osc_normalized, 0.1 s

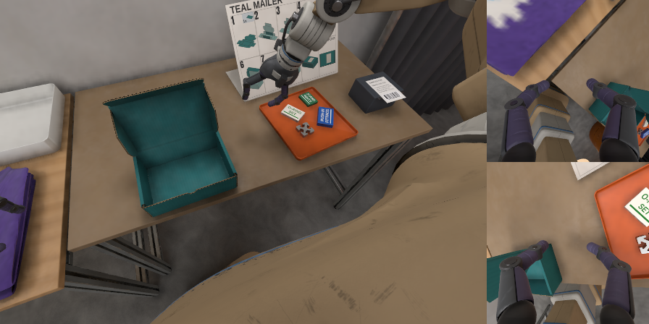R 458 -355 147, 35 21 -91, -48 -79 -37, 62, tips 0 -40 146, 0 39 147. L 441 269 148, 37 -19 -91, 52 -77 37, 60, tips 0 39 146, 0 -38 146. Base. Head -34 57. Camera 77 -40 590, 44 -30 -84, -56 -83 0

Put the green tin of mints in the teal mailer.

[0.003, -0.092, -0.004, -0.041, -0.020, 0.036, 0.01, 0.000, 0.000, 0.000, 0.000, 0.000, 0.000, 0.000, 0.000, 0.000, 0.000, 0.000, 0.000, 0.05, 0.000, 0.000, 0.000, 0.000, 0.000, 0.000, 0.000, 0.000, 0.000, 0.000, 0.000]
